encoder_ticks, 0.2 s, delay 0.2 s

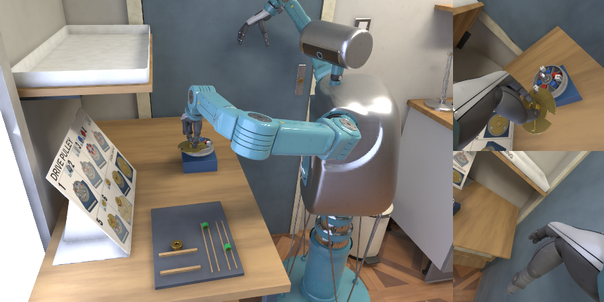R joints 157 68 -93 101 -80 103 -146, 417 -366 383, 0 0 -100, 100 0 0, 96, tips 15 -12 123, 21 106 124, 4 106 125. L joints 123 47 -105 104 99 -52 11, 540 147 147, 0 1 -100, -69 72 1, 11, tips 15 -28 124, 16 -63 126, 7 -45 63. Torso joints 246. Base. Camera 215 1153 694, 17 -86 -48, -98 -21 2
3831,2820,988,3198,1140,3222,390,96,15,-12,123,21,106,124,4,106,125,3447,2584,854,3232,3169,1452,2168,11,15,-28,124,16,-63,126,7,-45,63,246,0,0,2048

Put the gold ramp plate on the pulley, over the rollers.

3835,2816,991,3195,1142,3225,390,96,15,-12,123,21,106,124,4,106,125,3489,2414,826,3209,3071,1463,2462,0,16,-40,121,17,-52,123,7,-45,63,244,0,0,2048
